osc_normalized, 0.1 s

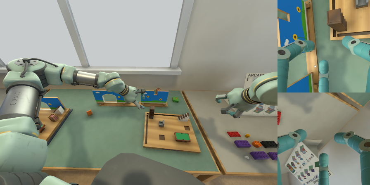R 580 -280 229, 59 -4 -80, 78 28 56, 49, tips 0 -41 146, 25 15 147, -24 14 147. L 539 155 152, 44 -43 -79, -80 -59 -13, 48, tips 0 43 147, 23 -13 147, -23 -13 146. Base. Camera 107 26 589, 74 24 -63, 31 -95 0

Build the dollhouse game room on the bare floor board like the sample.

[0.000, 0.002, 0.000, 0.000, 0.000, 0.000, 0.31, 0.000, 0.000, 0.000, 0.000, 0.000, 0.000, 0.000, 0.000, 0.000, -0.045, 0.137, -0.019, -0.033, 0.038, 0.182, 0.33, 0.000, 0.000, 0.000, 0.000, 0.000, 0.000, 0.000, 0.000, 0.000, 0.000, 0.000, 0.000]
